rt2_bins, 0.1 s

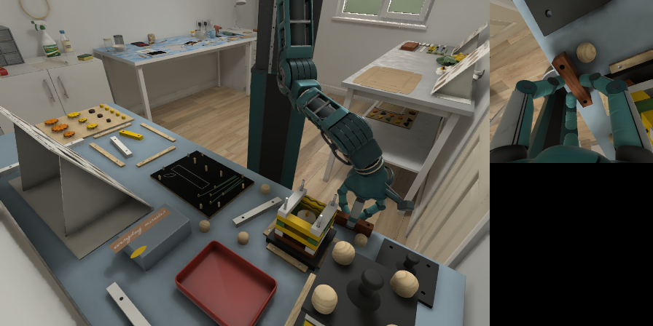R 410 256 31, 0 0 -100, 19 -98 0, 25, tips 0 -20 152, 20 11 152, -18 10 152. Base. Camera 900 75 501, -80 -16 -58, -23 97 3

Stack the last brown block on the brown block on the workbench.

0 128 128 128 128 128 128 214 128 125 129 131 130 129 126 128 129 128 128 128
